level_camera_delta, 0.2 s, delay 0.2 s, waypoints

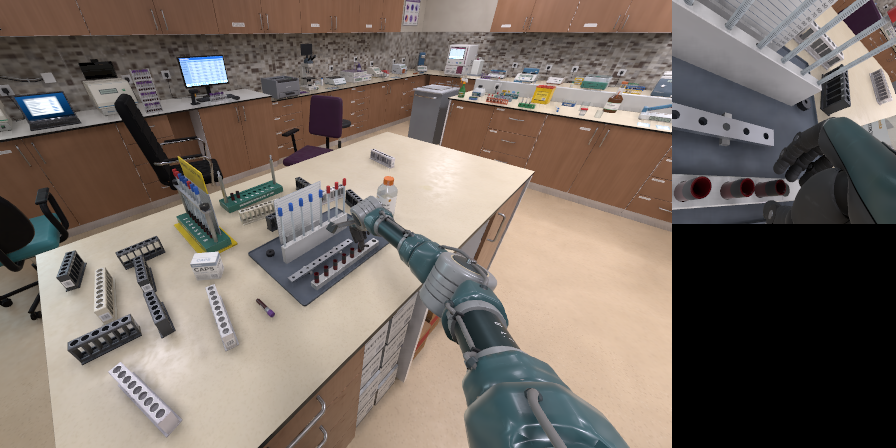R 80 592 711, 19 98 4, -26 1 97, 26, tips 15 27 124, 21 68 125, 4 68 125, -12 68 122, -28 70 109. Base. Head -29 35. Camera 654, 0 58 81, 100 0 0

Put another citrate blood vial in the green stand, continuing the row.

R500512501500501500501t500500500i500500500m500500500r500500500l500500500 B500500500 E501499
